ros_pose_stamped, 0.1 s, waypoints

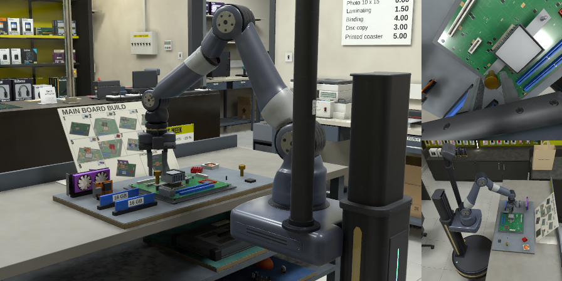R 495 138 93, 0 0 -100, -54 -84 0, 31. Base. Camera -766 1138 469, 71 -69 -17, -70 -72 0
pose: {position: {x: 0.4946, y: 0.1383, z: 0.0933}, orientation: {x: -0.960, y: 0.279, z: 0.001, w: 0.001}}
gripper: {position: 0.0305}
base: {forward: 0.0000, left: 0.0000, turn_left: 0.000}

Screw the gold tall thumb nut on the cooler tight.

pose: {position: {x: 0.4948, y: 0.1381, z: 0.0936}, orientation: {x: -1.000, y: -0.025, z: 0.001, w: 0.002}}
gripper: {position: 0.0185}
base: {forward: 0.0005, left: 0.0003, turn_left: 0.000}
